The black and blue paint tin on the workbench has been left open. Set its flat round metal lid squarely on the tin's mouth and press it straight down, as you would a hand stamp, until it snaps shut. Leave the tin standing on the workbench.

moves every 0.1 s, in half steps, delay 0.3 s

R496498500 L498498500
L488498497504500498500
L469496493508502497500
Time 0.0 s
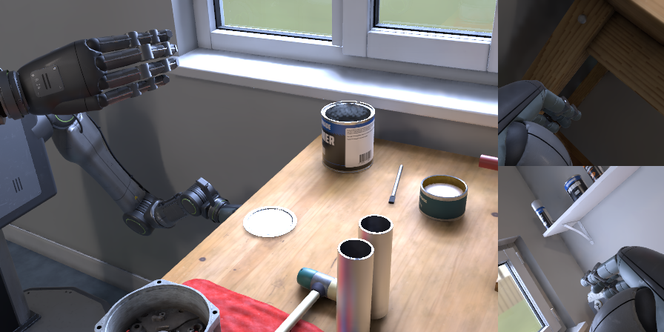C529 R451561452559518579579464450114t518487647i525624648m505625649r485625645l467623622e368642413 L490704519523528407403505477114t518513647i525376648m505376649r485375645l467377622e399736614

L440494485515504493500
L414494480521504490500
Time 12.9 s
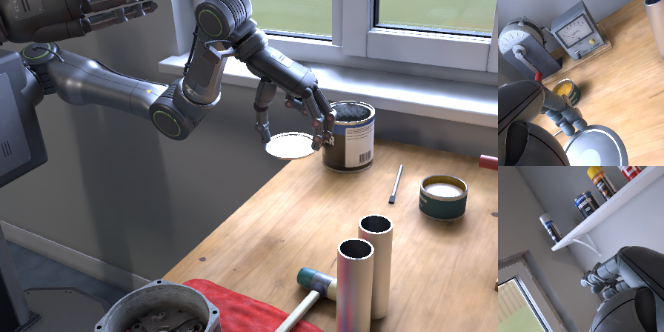C529 R450536451559517579578464450114t518487647i525624648m505625649r485625645l467623622e368617412 L510612483501600500405501532079t517492648i528396650m507393649r488449567l474450560e450619540

L573482596500492500500
L571484594500492500500
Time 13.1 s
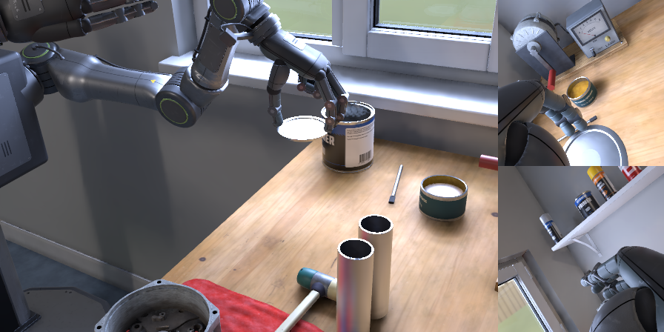C529 R451536451559517579579464450114t518487647i525624648m505625649r485625645l467623622e368617412 L516608490500600500404500529079t517492648i528396650m507393649r488449567l474450560e453614545

L564484585500492498500
L555486573500494498500
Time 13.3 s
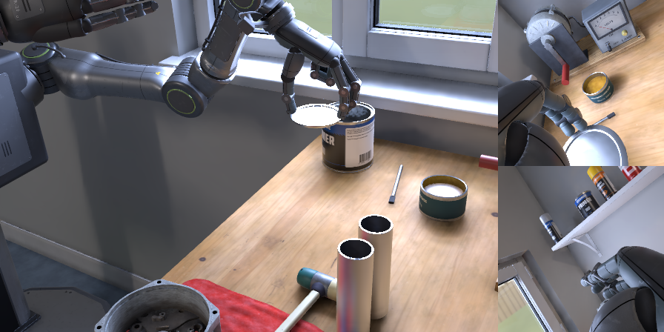C529 R451536451559518579579464450114t518487647i525624648m505625649r485625645l467623622e368617412 L523606499500600500404500527079t517492648i528396650m507393649r488449567l474450560e456611551

L541488555500496498500
L528490542
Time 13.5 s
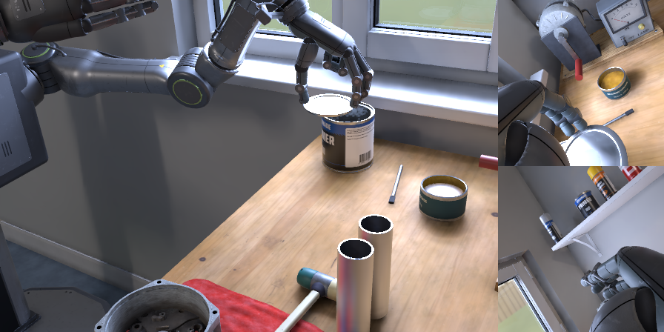C529 R451536452559518579579464450114t518487647i525624648m505625649r485625645l467623622e368617412 L530605507499600500403499524079t517492648i528396650m507393649r488449567l474450560e459608556

L514494523500498498500
hold
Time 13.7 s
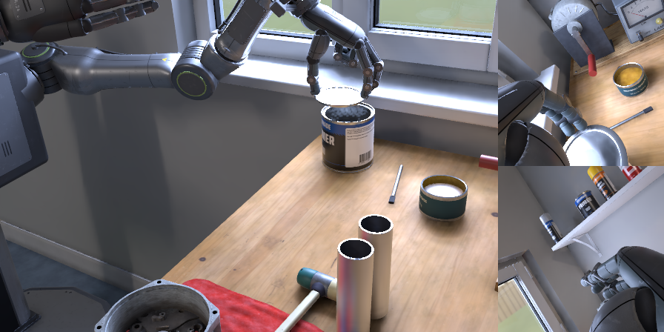C529 R451536452559518579579464450114t518487647i525624648m505625649r485625645l467623622e368617412 L535604514499600500403499522079t517492648i528396650m507393649r488449567l474450560e460605560

hold
hold
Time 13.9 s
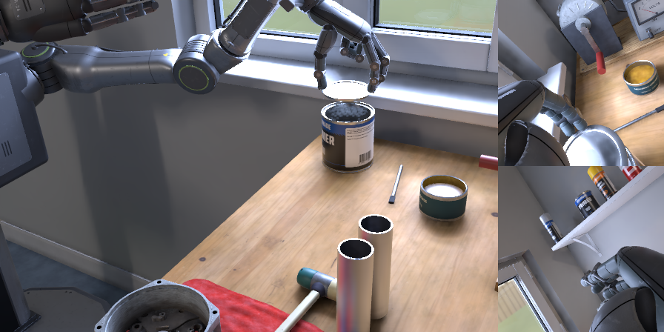C529 R451536452559518579579464450114t518487647i525624648m505625649r485625645l467623622e368617412 L539603518499600500402499522079t517492648i528396650m507393649r488449567l474450560e461603562

hold
hold
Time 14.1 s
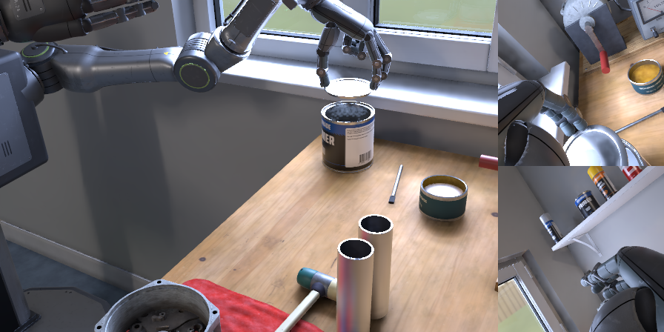C529 R451536452559518579579464450114t518487647i525624648m505625649r485625645l467623622e368617412 L540603519500600500402500521079t517492648i528396650m507393649r488449567l474450560e461603563

hold
L494496499
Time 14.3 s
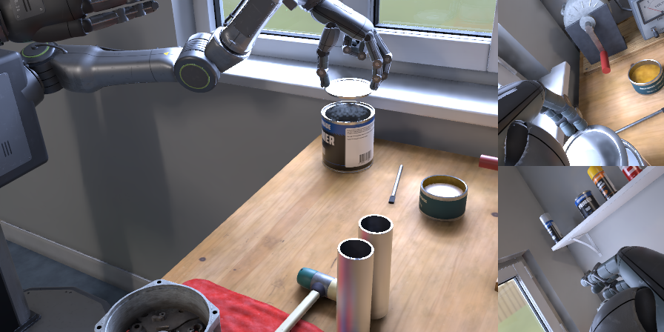C529 R451536452559518579579464450114t518487647i525624648m505625649r485625645l467623622e368617412 L540603519500600500402500521079t517492648i528396650m507393649r488449567l474450560e461603563

hold
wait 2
L496498500
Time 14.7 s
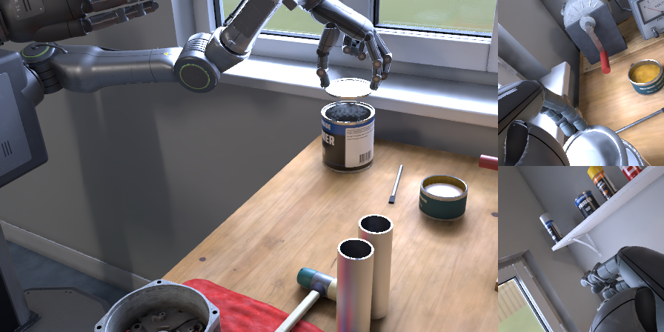C529 R451536452559518579579464450114t518487647i525624648m505625649r485625645l467623622e368617412 L540603519500600500402500521079t517492648i528396650m507393649r488449567l474450560e461603563

hold
L496500500
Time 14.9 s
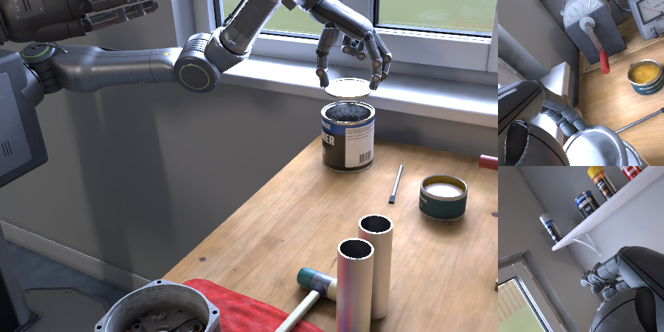C529 R451536452559518579579464450114t518487647i525624648m505625649r485625645l467623622e368617412 L539603519500600500402500521079t517492648i528396650m507393649r488449567l474450560e461603563

L496514502
L496532502
L496548502
L496554502
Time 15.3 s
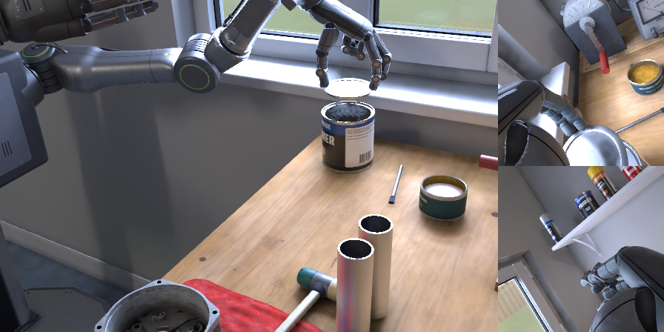C529 R451536452559518579579464450114t518487647i525624648m505625649r485625645l467623622e368617412 L539603519500600500402500521079t517492648i528396650m507393649r488449567l474450560e461603563

L496544500
L496530500
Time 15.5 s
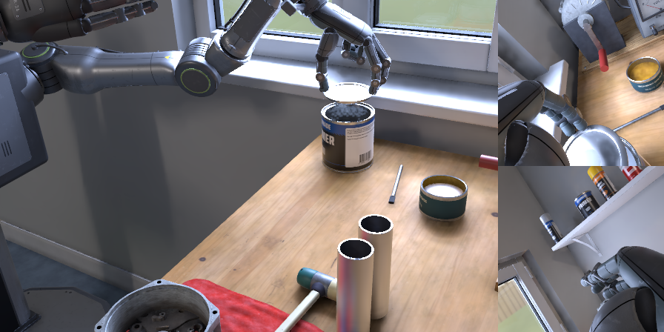C529 R451536452559518579579464450114t518487647i525624648m505625649r485625645l467623622e368617412 L539606519500600500402500521079t517492648i528396650m507393649r488449567l474450560e461606563

L496518500
L496514500
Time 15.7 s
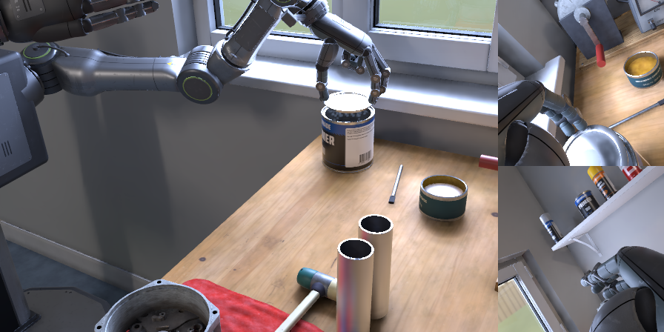C529 R451536452559518579579464450114t518487647i525624648m505625649r485625645l467623622e368617412 L539612519500600500402500521079t517492648i528396650m507393649r488449567l474450560e462611564

L496514500
L498518500500500502500
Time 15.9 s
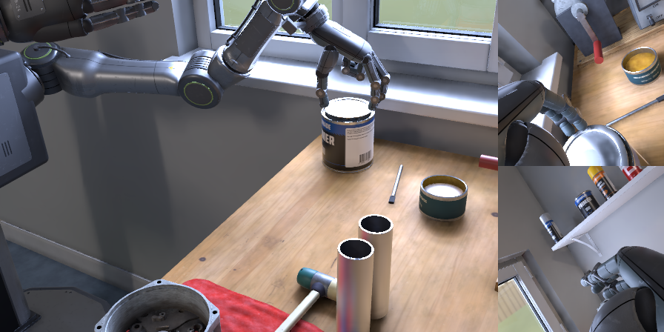C529 R451536452559518579579464450114t518487647i525624648m505625649r485625645l467623622e368617412 L539614519500600500402500521079t517492648i528396650m507393649r488449567l474450560e462614565

L498524500
L498528500
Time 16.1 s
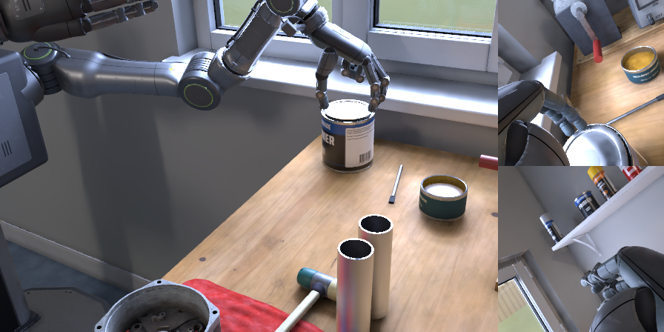C529 R451536452559518579579464450114t518487647i525624648m505625649r485625645l467623622e368617412 L539615519501600500402501521079t517492648i528396650m507393649r488449567l474450560e462615565

hold
L500528500
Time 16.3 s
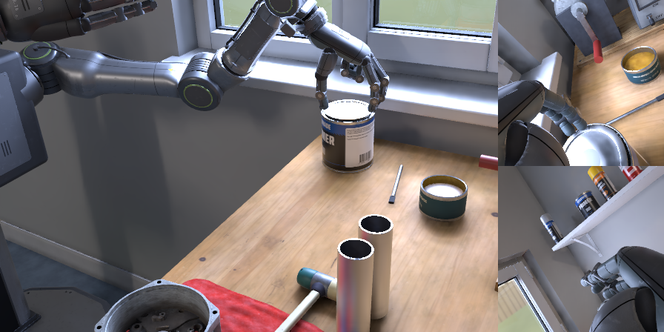C529 R450536452559518579578464450114t518487647i525624648m505625649r485625645l467623622e368617412 L539615519501600500402501521079t517491648i528396650m507392649r488449567l474450560e462616565

hold
hold
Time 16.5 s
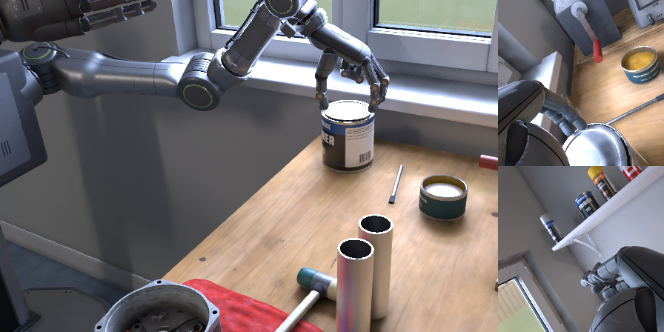C529 R450536452559518579578464450114t518487647i525624648m505625649r485625645l467623622e368617412 L539615519501600500402501521079t517491648i528395650m507392649r488449567l474450560e462616566

L498518502m500515499
L498510502t502486501i500503501m500509500r500500502l501501502
L500504502t501504502i500493501m500497501r500501505l501502506
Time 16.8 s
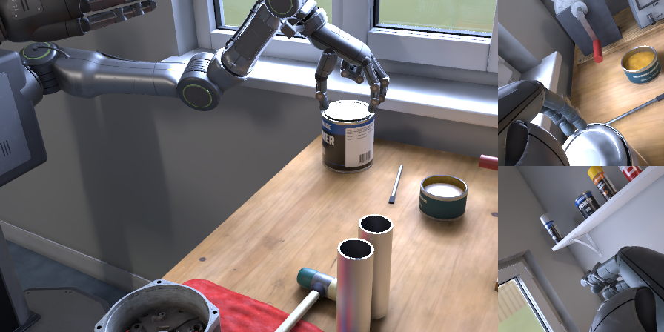C529 R450536452559517579578464450114t518487647i525624648m505625649r485625645l467623622e368617413 L539615519501600500402501521079t516491648i528396650m507392649r488449567l474450560e462616565

L498498500t501516500i500489500m501489500r500501507l502504507
L498484500t501519499i501485499m501487500r500501505l501502507
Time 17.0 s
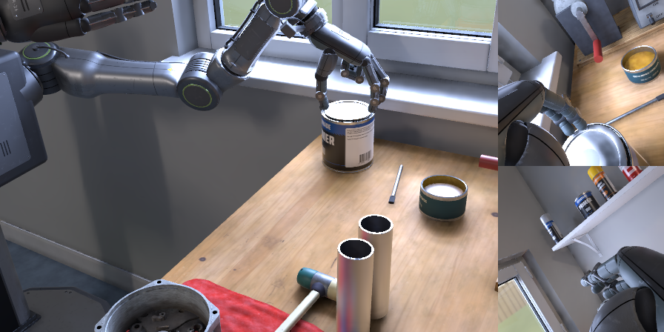C529 R450536452559517579579464450114t518487647i525624648m505625649r485625645l467623622e368617413 L539615519501600500402501521079t517491648i528396650m507392649r488449567l474450560e462616565

L494468499t501519497i501486498l500501505
L481442494500500498500t501508498i501493499m500497500r500500502
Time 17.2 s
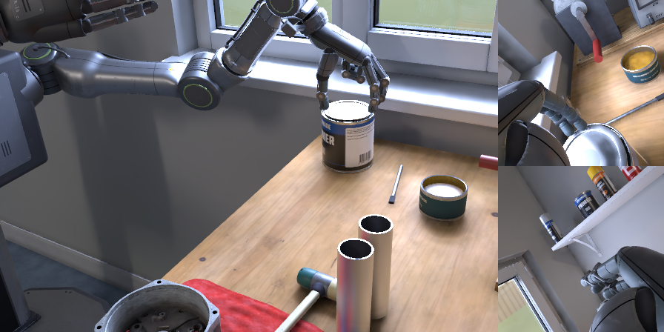C529 R451536451559518579579464450114t518487647i525624648m505625649r485625645l467623622e368617413 L539615519500600500402500521080t517491650i527394651m507392649r488450570l474452564e462615565

L465430489497500494500t501500500i500499500r500500502l500500502
L457440486495500484500t500498500r500500502
